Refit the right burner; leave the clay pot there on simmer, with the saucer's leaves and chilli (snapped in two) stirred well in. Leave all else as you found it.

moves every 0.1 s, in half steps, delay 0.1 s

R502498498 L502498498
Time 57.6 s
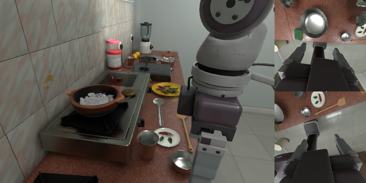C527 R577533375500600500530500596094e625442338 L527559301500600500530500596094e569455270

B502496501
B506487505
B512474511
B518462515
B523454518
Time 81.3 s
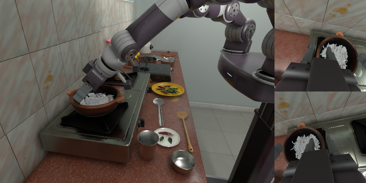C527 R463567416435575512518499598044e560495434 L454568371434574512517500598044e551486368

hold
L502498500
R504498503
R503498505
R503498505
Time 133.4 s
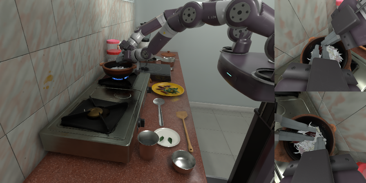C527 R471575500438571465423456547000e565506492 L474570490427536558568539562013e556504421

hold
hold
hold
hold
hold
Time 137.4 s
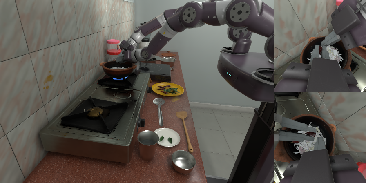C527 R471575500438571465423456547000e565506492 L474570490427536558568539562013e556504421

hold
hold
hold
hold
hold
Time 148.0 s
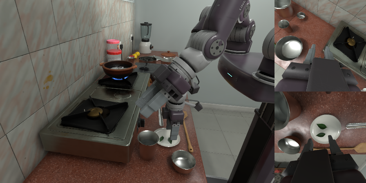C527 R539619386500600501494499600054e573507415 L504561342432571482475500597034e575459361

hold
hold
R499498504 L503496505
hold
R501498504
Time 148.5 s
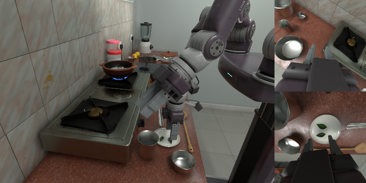C527 R539619386500600500494500600054e573507415 L504562342432571482474500597034e575459361

L502498502
hold
hold
hold
hold
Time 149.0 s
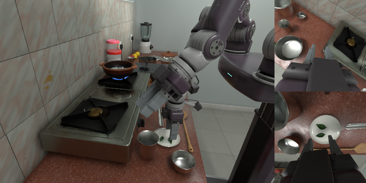C527 R539619387500600500494500600054e572507415 L504561342432571482474500597034e575459361

hold
hold
hold
hold
hold
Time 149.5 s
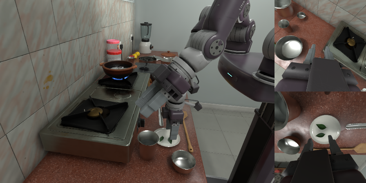C527 R539619387500600500494500600054e572507415 L504561342432571482474500597034e575459361

hold
hold
hold
hold
hold
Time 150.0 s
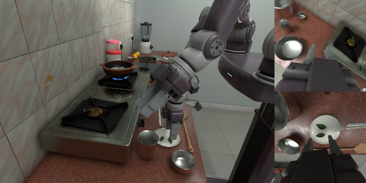C527 R539619387500600500494500600054e572507415 L504561342432571482474500597034e575459361

hold
hold
hold
hold
hold
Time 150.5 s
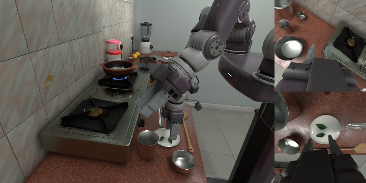C527 R539619387500600500494500600054e572507415 L504561342432571482474500597034e575459361

hold
hold
hold
hold
hold
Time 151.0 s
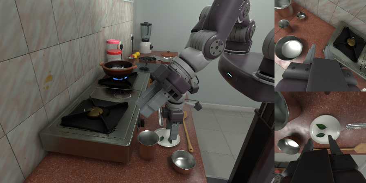C527 R539619387500600500494500600054e572507415 L504561342432571482474500597034e575459361

hold
hold
hold
hold
hold
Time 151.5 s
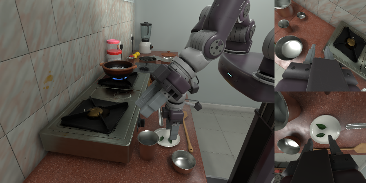C527 R539619387500600500494500600054e572507415 L504561342432571482474500597034e575459361

hold
hold
hold
hold
hold
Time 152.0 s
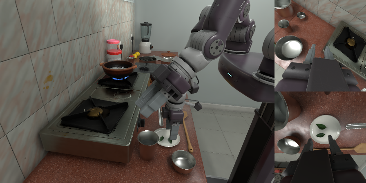C527 R539619387500600500494500600054e572507415 L504561342432571482474500597034e575459361

hold
hold
hold
hold
hold
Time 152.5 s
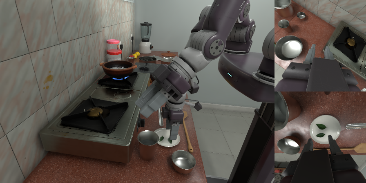C527 R539619387500600500494500600054e572507415 L504561342432571482474500597034e575459361

hold
hold
hold
hold
hold
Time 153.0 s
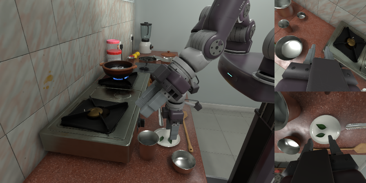C527 R539619387500600500494500600054e572507415 L504561342432571482474500597034e575459361

hold
hold
hold
hold
hold
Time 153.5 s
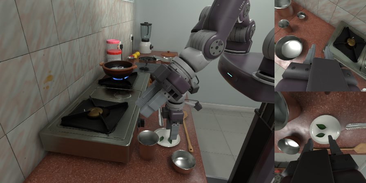C527 R539619387500600500494500600054e572507415 L504561342432571482474500597034e575459361

hold
hold
hold
hold
hold
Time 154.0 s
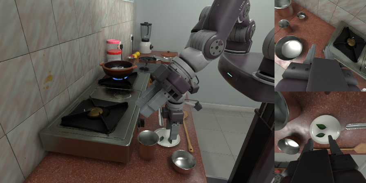C527 R539619387500600500494500600054e572507415 L504561342432571482474500597034e575459361

hold
hold
hold
hold
hold
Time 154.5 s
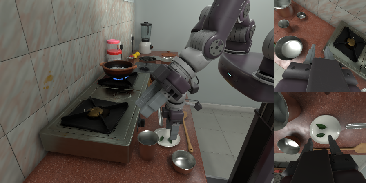C527 R539619387500600500494500600054e572507415 L504561342432571482474500597034e575459361

hold
hold
hold
hold
hold
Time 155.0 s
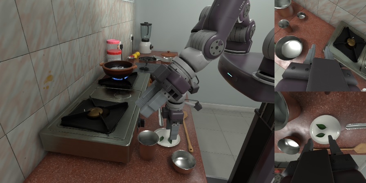C527 R539619387500600500494500600054e572507415 L504561342432571482474500597034e575459361

hold
hold
hold
hold
hold
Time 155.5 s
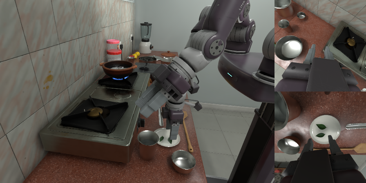C527 R539619387500600500494500600054e572507415 L504561342432571482474500597034e575459361

hold
R497516504500500500489
R493532505
R491536505
R495528503
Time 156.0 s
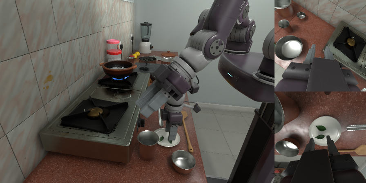C527 R538622387500600500494500600043e571511415 L504561342432571482474500597034e575459361

R500520502
R500514502
R502508502
hold
R503498510
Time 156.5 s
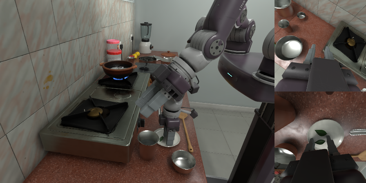C527 R537629388500600500494500600043e570516415 L504561342432571482474500597034e575459361

R501498518
R499498524
R499498524
R501498524
R501498520
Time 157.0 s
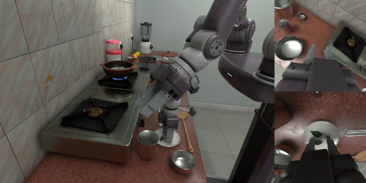C527 R536629392500600500494500600043e569514417 L504561342432571482474500597034e575459361

R503494510
R504490499500498500515
R507488491
R512490490
R509494493
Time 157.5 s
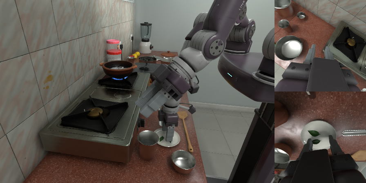C527 R536627394500600500493500600058e569512418 L504561342432571482474500597034e575459361

hold
hold
hold
hold
hold
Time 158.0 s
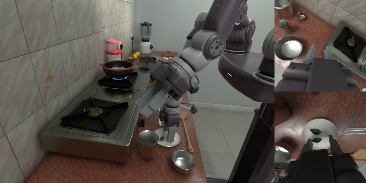C527 R537627392500600500493500600058e570512417 L504561342432571482474500597034e575459361

hold
hold
hold
hold
hold
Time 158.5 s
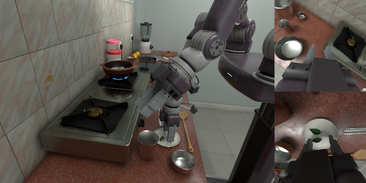C527 R538627392500600500493500600058e570512417 L504561342432571482474500597034e575459361

hold
hold
hold
hold
hold
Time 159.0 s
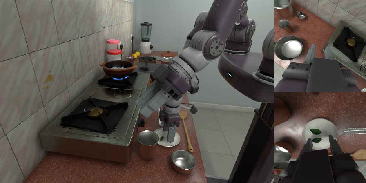C527 R538627392500600500493500600058e570512417 L504561342432571482474500597034e575459361

hold
hold
hold
hold
hold
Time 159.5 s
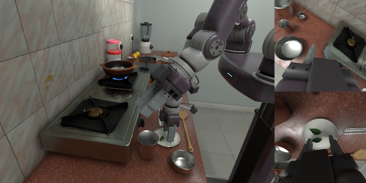C527 R538627392500600500493500600058e570512417 L504561342432571482474500597034e575459361

hold
hold
hold
hold
R502498500500500502485
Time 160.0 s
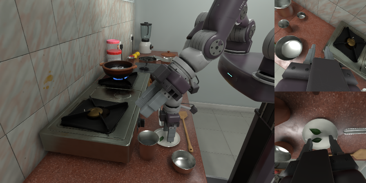C527 R538627392500600500493500600058e570512417 L504561342432571482474500597034e575459361

R499500490
R497502481
R498506488
R499510496
hold
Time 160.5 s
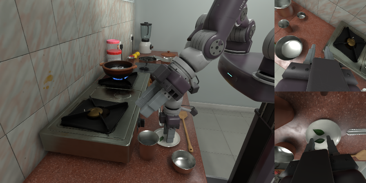C527 R537628389500600500493500600043e570514416 L504561342432571482474500597034e575459361

R501502504
R503500508
R502498514
R500498516
R501498518
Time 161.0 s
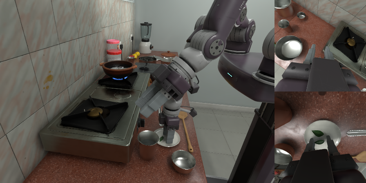C527 R537629390500600500493500600043e570515416 L504561342432571482474500597034e575459361

R501498518
R500498516
R501494506
R505488497500500500515
R509488491
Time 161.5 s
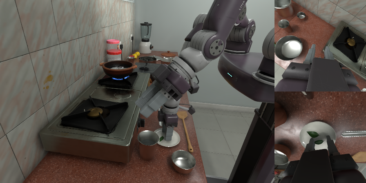C527 R536628394500600500493500600043e569513418 L504561342432571482474500597034e575459361

R511490491
R509494495
hold
hold
hold
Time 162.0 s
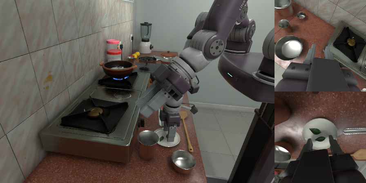C527 R538627392500600500493500600058e570512417 L504561342432571482474500597034e575459361

hold
hold
hold
hold
hold
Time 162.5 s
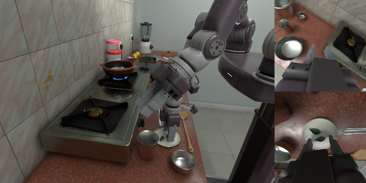C527 R538627392500600500493500600058e570512417 L504561342432571482474500597034e575459361

hold
hold
hold
hold
hold
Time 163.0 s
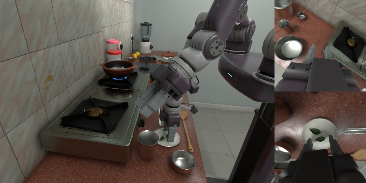C527 R538627392500600500493500600058e570512417 L504561342432571482474500597034e575459361

hold
hold
hold
hold
hold
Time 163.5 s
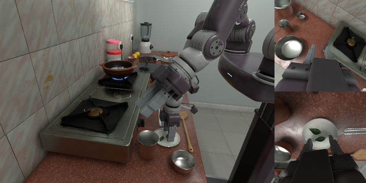C527 R538627392500600500493500600058e570512417 L504561342432571482474500597034e575459361

hold
hold
R502502500500494500497
R502506500500490500496
R502508502
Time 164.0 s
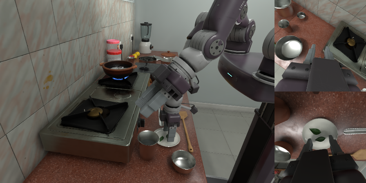C527 R538627392500600500491500600055e570512417 L504561342432571482474500597034e575459361

R502510502500498500497
hold
R502502500500500500497
R502498500
R502498502500500500497
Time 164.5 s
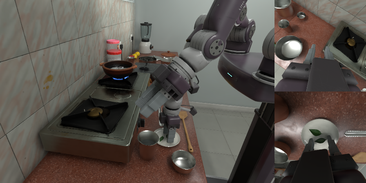C527 R538629392500600500488500599048e570514417 L504561342432571482474500597034e575459361

R502498502
R502498500500500502497
hold
R502494502
R504478503
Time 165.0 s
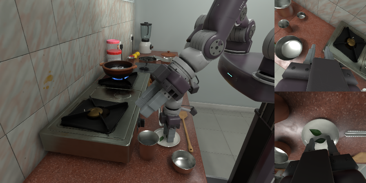C527 R538629392499600500488500599043e570514417 L504561342432571482474500597034e575459361

R504460503
R502452502500500500497
R502456502
R502474500500500498497
R502490500
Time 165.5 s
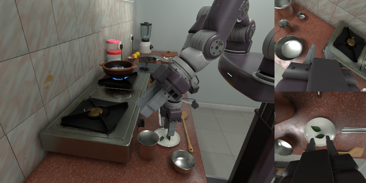C527 R538620392499600500488500599039e571506418 L504561342432571482474500597034e575459361

hold
hold
hold
hold
R502514500500500500517
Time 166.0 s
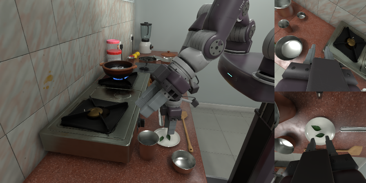C527 R538619392500600500488500599036e571505418 L504561342432571482474500597034e575459361

R502530500
R502536500
R502532502
R502524502
R502516502
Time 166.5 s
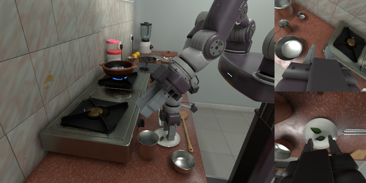C527 R538626392501600501488499599053e570512417 L504561342432571482474500597034e575459361

R502512500
R502510500
R502504500
hold
hold
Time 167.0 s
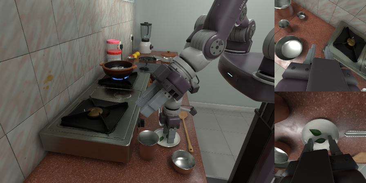C527 R538629392500600500488500599053e570515417 L504561342432571482474500597034e575459361

R502502502
R502500502500500500497
hold
hold
hold
hold
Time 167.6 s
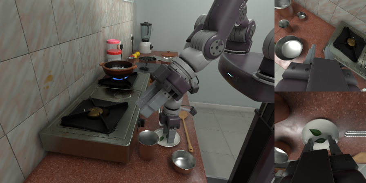C527 R538629392500600500488500599053e570514417 L504561342432571482474500597034e575459361

R502500502500500502497
hold
R502500502500500500497
hold
hold
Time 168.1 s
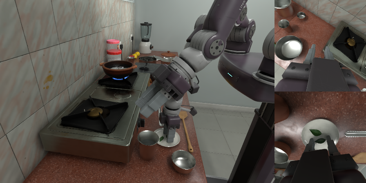C527 R538629392500600500488500599044e570514417 L504561342432571482474500597034e575459361

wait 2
R502494502
R502484502
R502472500
R504464501
R504460501
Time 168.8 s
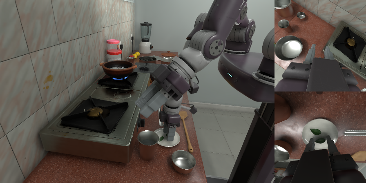C527 R537626392500600500488500599044e570512417 L504561342432571482474500597034e575459361

R504462503
R502476502
hold
hold
R502498500500500500497
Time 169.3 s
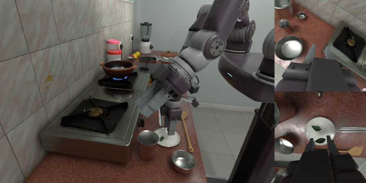C527 R538619392500600500488500599043e571505418 L504561342432571482474500597034e575459361

hold
R504498503500500500497
R502492502500498500500
R502490502
hold
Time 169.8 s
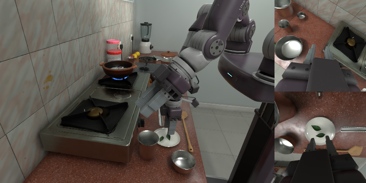C527 R538619392500600500488500599037e571505418 L504561342432571482474500597034e575459361

hold
R502502502500500500516
R502518502500502500500
R502534502500504500500
R502540502
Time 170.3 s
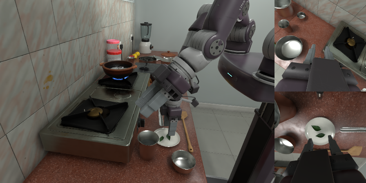C527 R538620392500600500488500599053e571506418 L504561342432571482474500597034e575459361

R503538505
R504528503
R502518502
R500508500
R502502502500500500497
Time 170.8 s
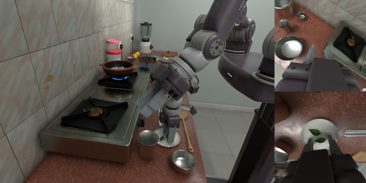C527 R538629393500600500489500599053e570514417 L504561342432571482474500597034e575459361

R502500502500502500496
hold
R502500500500500500497
hold
R502500502500500502497
